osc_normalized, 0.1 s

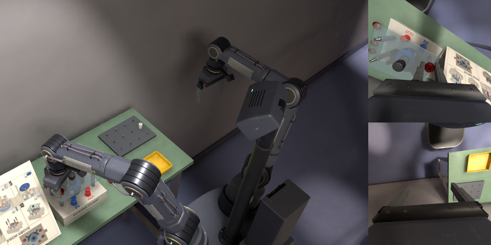R 395 -243 256, 0 0 -100, 0 100 0, 110. L 409 438 145, -1 -1 -100, -45 89 0, 25. Base. Camera -464 889 1479, 46 -54 -71, -67 -73 12

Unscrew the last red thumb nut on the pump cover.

[0.000, 0.000, 0.000, 0.000, 0.000, 0.000, -1.00, 0.000, 0.000, 0.000, 0.001, 0.004, 0.344, 0.99, 0.000, 0.000, 0.000]
